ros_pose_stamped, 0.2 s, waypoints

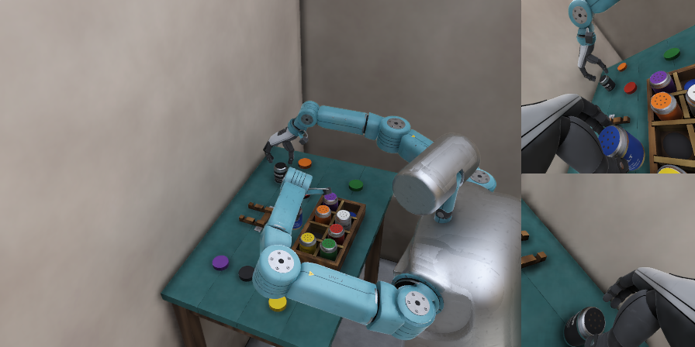R 759 -226 946, 0 1 -100, 95 31 0, 56, tips 15 11 125, 22 82 125, 4 82 125. L 548 20 997, 0 0 -100, -74 67 0, 43, tips 15 -17 124, 21 -76 126, 4 -75 125. Base. Camera -55 914 2004, 49 -61 -62, -82 -57 -8
right_pose: {position: {x: 0.7591, y: -0.2259, z: 0.9465}, orientation: {x: -0.588, y: -0.809, z: -0.002, w: 0.002}}
right_gripper: {position: 0.0556}
right_thumb: {thumb_x: 0.0149, thumb_y: 0.0115, thumb_z: 0.1247}
right_index: {index_x: 0.0217, index_y: 0.0818, index_z: 0.1255}
right_middle: {middle_x: 0.0036, middle_y: 0.0824, middle_z: 0.1251}
left_pose: {position: {x: 0.5475, y: 0.0205, z: 0.9968}, orientation: {x: -0.407, y: 0.913, z: 0.000, w: 0.000}}
left_gripper: {position: 0.0431}
left_thumb: {thumb_x: 0.0145, thumb_y: -0.0172, thumb_z: 0.1243}
left_index: {index_x: 0.0214, index_y: -0.0759, index_z: 0.1257}
left_middle: {middle_x: 0.0039, middle_y: -0.0747, middle_z: 0.1251}
base: {forward: 0.0000, left: 0.0000, turn_left: 0.000}

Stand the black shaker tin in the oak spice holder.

right_pose: {position: {x: 0.7609, y: -0.2254, z: 0.9463}, orientation: {x: -0.588, y: -0.809, z: -0.002, w: -0.001}}
right_gripper: {position: 0.0559}
right_thumb: {thumb_x: 0.0150, thumb_y: 0.0112, thumb_z: 0.1247}
right_index: {index_x: 0.0217, index_y: 0.0819, index_z: 0.1255}
right_middle: {middle_x: 0.0036, middle_y: 0.0819, middle_z: 0.1251}
left_pose: {position: {x: 0.5205, y: -0.0294, z: 1.0071}, orientation: {x: -0.407, y: 0.913, z: 0.000, w: -0.001}}
left_gripper: {position: 0.0282}
left_thumb: {thumb_x: 0.0158, thumb_y: -0.0298, thumb_z: 0.1224}
left_index: {index_x: 0.0209, index_y: -0.0663, index_z: 0.1244}
left_middle: {middle_x: 0.0041, middle_y: -0.0707, middle_z: 0.1241}
base: {forward: -0.0001, left: 0.0000, turn_left: 0.000}
